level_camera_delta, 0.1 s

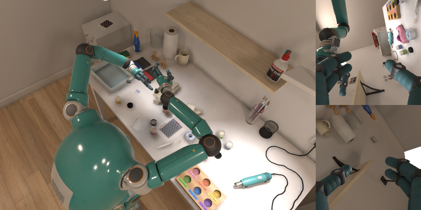R 49 918 871, -9 16 98, -83 -55 1, 57, tips 0 -38 145, 12 36 146, -12 36 146. L -25 1045 856, 64 1 -77, 25 94 22, 57, tips 0 38 146, 12 -36 147, -12 -36 147. Base. Camera 1305, 2 82 57, 100 -3 0

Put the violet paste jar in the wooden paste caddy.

R457490469513470482501t500500500i500500500m500500500 L500500500500500500501t500500500i500500500m500500500 B500500500
